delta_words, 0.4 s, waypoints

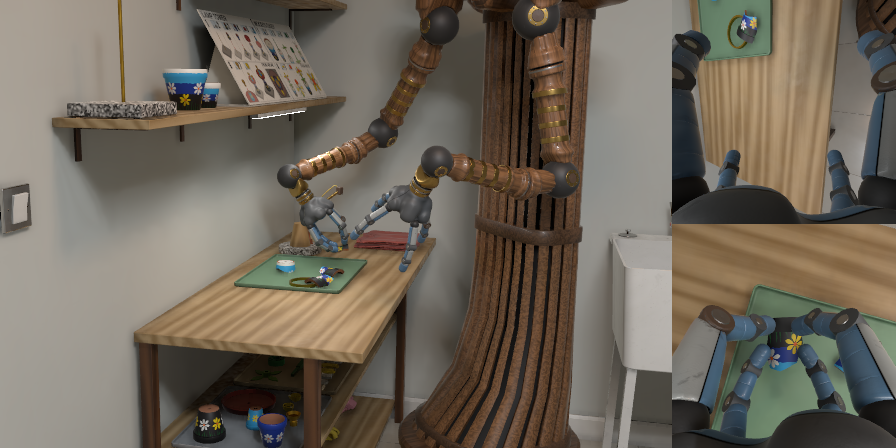R 14 572 2707, 59 80 4, -54 43 -72, 41, tips 0 -28 177, 26 0 176, 5 33 179, -33 -5 178. L 151 447 2200, -38 79 48, 87 13 48, 195, tips 0 110 179, 110 0 179, 0 -110 179, -110 0 179. Base. Camera 1459, 0 18 98, 100 -1 0

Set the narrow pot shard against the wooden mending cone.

R left 15 up 5 away 15 tipaway 4 cw 9 tipleft 24 close 14t500499500i500500500m495493497r506505498 L right 1 B500500500
